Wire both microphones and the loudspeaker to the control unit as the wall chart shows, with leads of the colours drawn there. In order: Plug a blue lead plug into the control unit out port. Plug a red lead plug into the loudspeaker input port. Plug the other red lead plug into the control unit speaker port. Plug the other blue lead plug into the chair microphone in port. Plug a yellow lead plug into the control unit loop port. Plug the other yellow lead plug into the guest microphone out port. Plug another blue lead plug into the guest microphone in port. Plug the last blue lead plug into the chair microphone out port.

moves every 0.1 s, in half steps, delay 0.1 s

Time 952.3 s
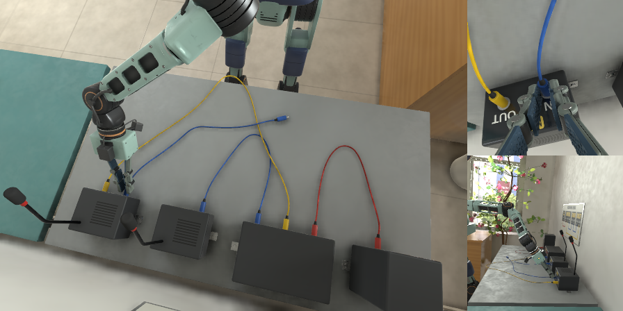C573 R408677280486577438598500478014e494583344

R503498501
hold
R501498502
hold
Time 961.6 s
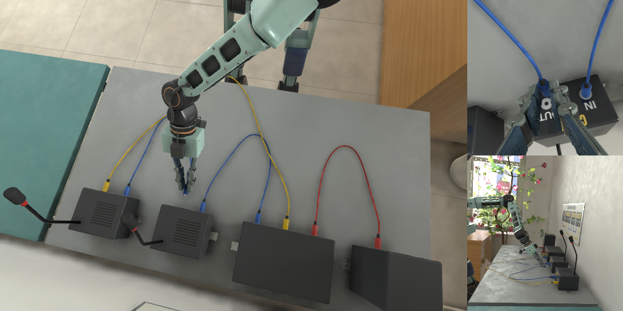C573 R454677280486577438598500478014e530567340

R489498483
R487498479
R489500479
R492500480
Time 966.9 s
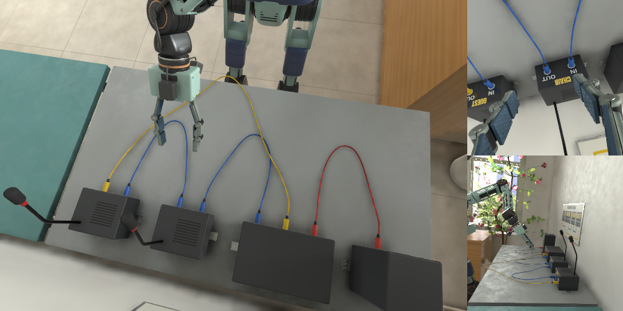C573 R457644303486577438598500478080e537537352

hold
hold
hold
hold
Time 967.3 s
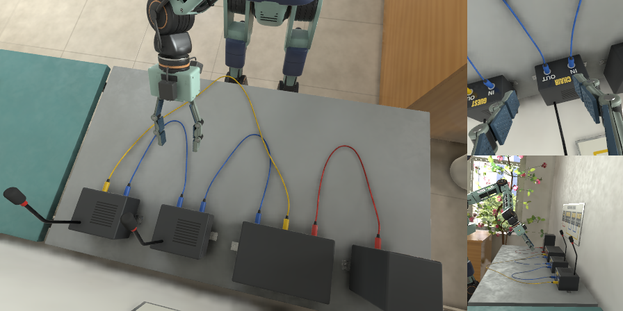C573 R457644303486577438598500478080e537537352

done
